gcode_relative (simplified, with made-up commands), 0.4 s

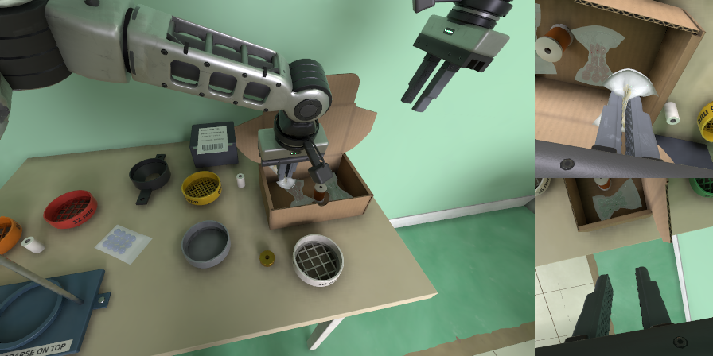R 522 -263 231, -5 22 -97, 98 20 -1, 24. L 463 -28 96, 27 6 -96, -21 98 0, 6. Base. Head 1 45. Camera 121 2 426, 70 1 -71, 2 -100 0

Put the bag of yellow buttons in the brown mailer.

T2 G91 G1 X0.7 Y0.4 Z-62.3 A0.0 B-0.2 C0.0 S6.8
